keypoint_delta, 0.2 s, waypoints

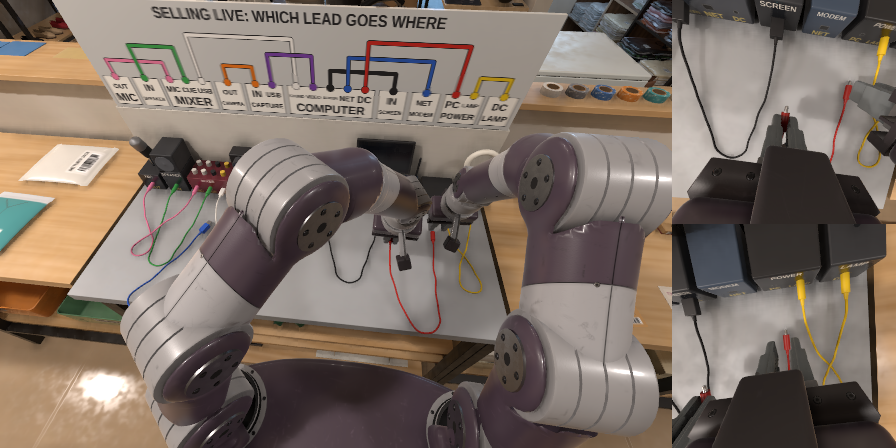R 254 591 460, 2 94 34, 100 0 -6, 21. L 130 577 412, 6 94 33, 99 0 -16, 10. Base. Camera 652, 0 79 62, 100 0 0

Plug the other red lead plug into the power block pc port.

R497512498505500502505500497 L500500500490500502510500499 B500500500
